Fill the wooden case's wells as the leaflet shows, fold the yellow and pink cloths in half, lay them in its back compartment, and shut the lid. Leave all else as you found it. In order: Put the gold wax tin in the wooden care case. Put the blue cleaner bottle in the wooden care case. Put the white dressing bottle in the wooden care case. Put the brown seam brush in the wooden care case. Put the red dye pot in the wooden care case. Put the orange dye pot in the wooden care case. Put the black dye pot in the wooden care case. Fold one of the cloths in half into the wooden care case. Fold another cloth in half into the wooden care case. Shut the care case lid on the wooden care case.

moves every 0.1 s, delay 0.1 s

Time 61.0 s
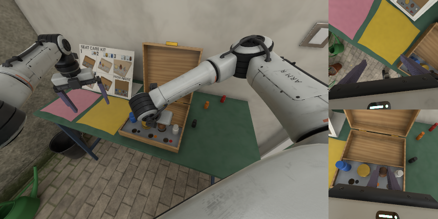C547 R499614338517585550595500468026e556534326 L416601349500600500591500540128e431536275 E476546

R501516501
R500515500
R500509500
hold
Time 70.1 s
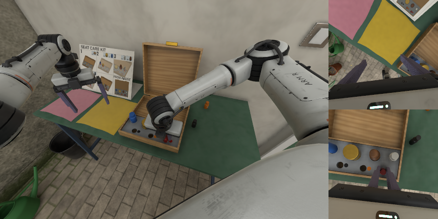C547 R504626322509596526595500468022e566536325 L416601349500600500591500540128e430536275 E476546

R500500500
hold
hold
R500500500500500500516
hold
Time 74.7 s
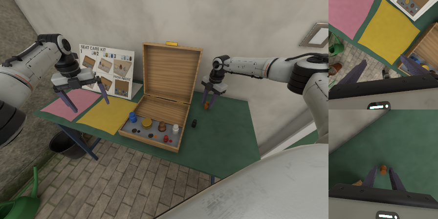C547 R567630381500600500552500415044e597541316 L416601349500600500591500540128e431536275 E476546

hold
R500500500500500500472
hold
hold
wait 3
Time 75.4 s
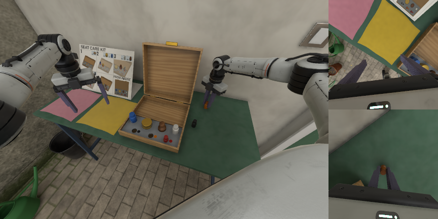C547 R567630381500600500552500415022e597541315 L416601349500600500591500540128e431536275 E476546

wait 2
R499492497
R497477493
R494468482500499500500
R489467468499497500500
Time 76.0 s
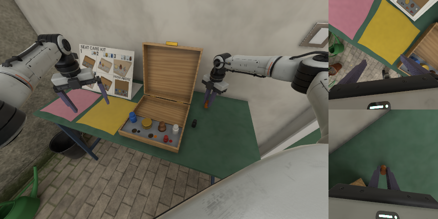C547 R567625380500600500552500415022e599539314 L416601349500600500591500540128e431536275 E476546

R482471462499496500500
R473476463499495500500e511489491
R464480467499493500500e500489499
R458483471498492500500
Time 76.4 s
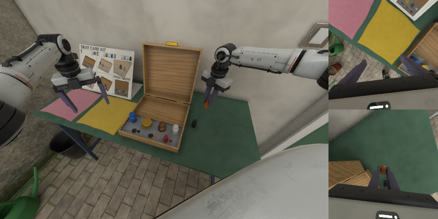C547 R559612365500600501557501418022e607534308 L416601349500600500591500540128e431536275 E476546

R454486474498492500500
R452489477499492500500
R451490479500491501500 Le504499501
R451491480500491501500
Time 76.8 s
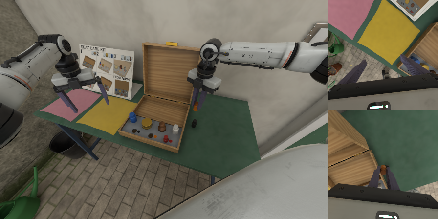C547 R539606353501600500567499426022e601531313 L416601349500600500591500540128e429537275 E476546

R451492481500491501500e468491516
R450493480499490500500
R450495479500490500500
R451498478500489501500
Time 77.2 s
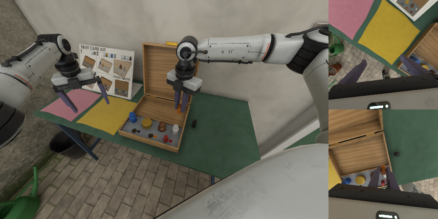C547 R517602345501600500577499436022e587527320 L416601349500600500591500540128e430536275 E476546

R453502478500487501500
R455508476499485501500 Le504498501
R458517475500485501500
R463526476500485501500e465510505
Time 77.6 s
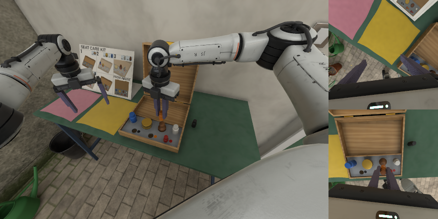C547 R496603334501600500588499453022e569527324 L416601349500600500591500540128e430536275 E476546

R475533482500489500500e473512503
R488536492500495501500
R497529498
R500513500 Le504498501
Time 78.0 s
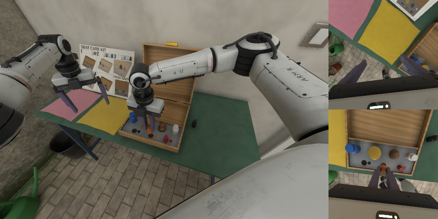C547 R484617327501600500595499467022e558533326 L416601349500600500591500540128e430537275 E476546

R500503500
hold
hold
hold
